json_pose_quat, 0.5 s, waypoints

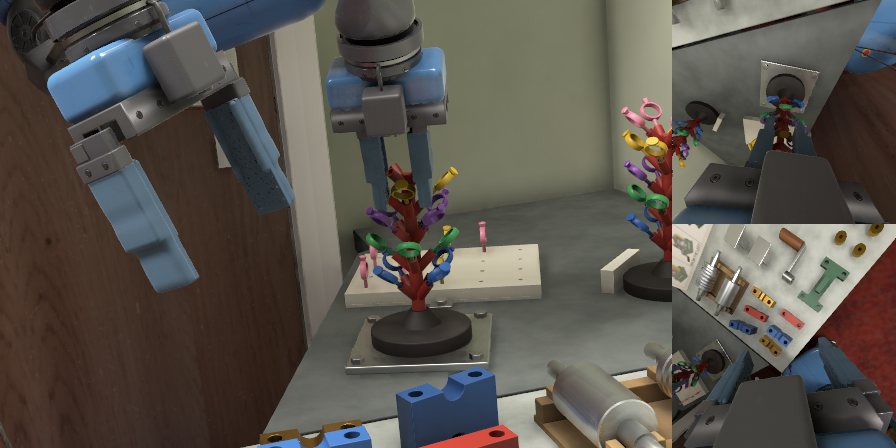R 433 -205 213, 34 1 -94, -46 -87 -18, 94. L 540 84 162, 4 32 -95, -99 12 0, 28. Base. Camera 548 -781 350, -8 97 -24, 99 5 -11
{"right": {"position": [0.433, -0.205, 0.213], "rotation": [0.051, -0.952, 0.253, -0.166], "gripper": 0.094}, "left": {"position": [0.540, 0.084, 0.162], "rotation": [0.123, -0.654, 0.739, 0.107], "gripper": 0.028}, "base": [0.000, 0.000, 0.000]}

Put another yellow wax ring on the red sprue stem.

{"left": {"position": [0.539, 0.074, 0.175], "rotation": [0.128, -0.661, 0.732, 0.103]}}
